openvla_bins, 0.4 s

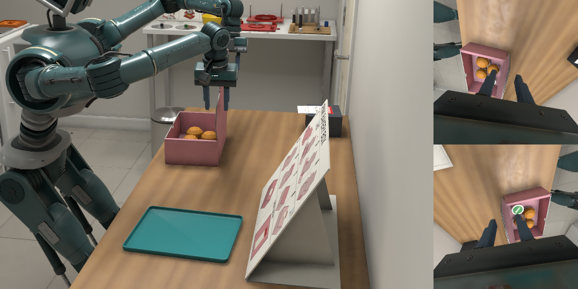R 0 -108 1654, 2 80 60, -99 -5 10, 40. L 38 -223 1936, -4 99 14, 99 6 -10, 40. Base. Camera 723, 0 -93 -38

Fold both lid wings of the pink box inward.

128 129 128 128 128 128 1 128 128 128 128 128 128 0 128 128 128
